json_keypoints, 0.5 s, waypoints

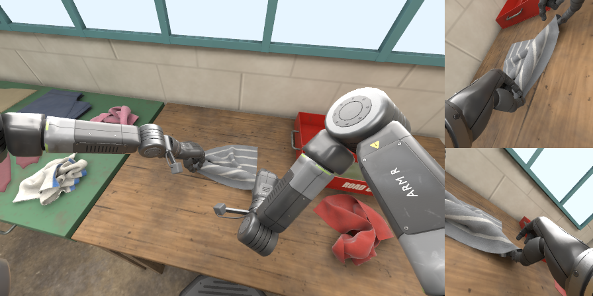R 423 -100 845, 57 -16 -81, 78 -21 59, 15, tips 15 26 124, 16 68 125, 7 44 73, -10 40 66, -21 39 59. L 472 131 829, 0 0 -100, -64 77 1, 0, tips 15 -37 125, 16 -56 125, 6 -43 74, -10 -40 66, -21 -39 59. Base. Head 4 46. Camera 93 7 1379, 66 5 -75, 7 -100 0
{"right": {"points": [354.9, -81.0, 942.2, 409.0, -96.2, 834.7, 436.5, -103.7, 855.3], "thumb": [15.2, 25.5, 123.9], "index": [15.8, 67.7, 124.9], "middle": [6.6, 43.7, 73.5], "ring": [-9.9, 40.2, 65.6], "little": [-21.3, 39.1, 58.9]}, "left": {"points": [472.4, 130.6, 948.8, 465.5, 138.7, 828.9, 478.4, 123.4, 828.8], "thumb": [15.2, -36.9, 124.7], "index": [16.3, -56.2, 125.1], "middle": [6.3, -43.5, 74.4], "ring": [-9.9, -40.0, 66.1], "little": [-20.9, -38.9, 59.3]}, "base": [0.0, 0.0, 0.000], "head": [0.070, 0.804]}

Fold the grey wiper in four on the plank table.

{"right": {"points": [350.5, -79.6, 937.8, 406.5, -95.2, 831.7, 430.2, -101.8, 849.5], "thumb": [15.0, 28.6, 124.1], "index": [15.2, 63.1, 125.1], "middle": [6.6, 43.7, 74.5], "ring": [-9.9, 40.2, 66.6], "little": [-21.2, 39.9, 59.0]}, "left": {"points": [472.7, 127.8, 944.4, 462.2, 140.1, 825.1, 475.0, 124.7, 824.1], "thumb": [15.3, -36.6, 124.1], "index": [16.2, -56.6, 125.2], "middle": [6.3, -43.4, 74.8], "ring": [-10.0, -40.0, 66.8], "little": [-20.6, -38.9, 59.3]}, "base": [0.0, -0.1, 0.000], "head": [0.072, 0.804]}
